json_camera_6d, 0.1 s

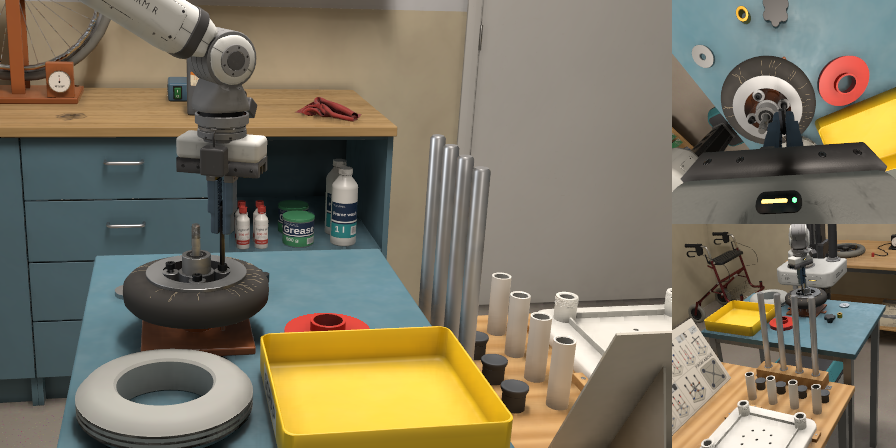R -153 0 1218, -3 95 31, 98 9 -17, 5. Base. Camera 534, 4 -95 -30
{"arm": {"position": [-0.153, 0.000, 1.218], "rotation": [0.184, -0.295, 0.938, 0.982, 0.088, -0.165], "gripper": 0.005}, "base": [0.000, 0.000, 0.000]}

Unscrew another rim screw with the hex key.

{"arm": {"position": [-0.153, 0.000, 1.219], "rotation": [-0.024, -0.308, 0.951, 0.999, 0.026, 0.034], "gripper": 0.000}, "base": [0.000, 0.000, 0.000]}
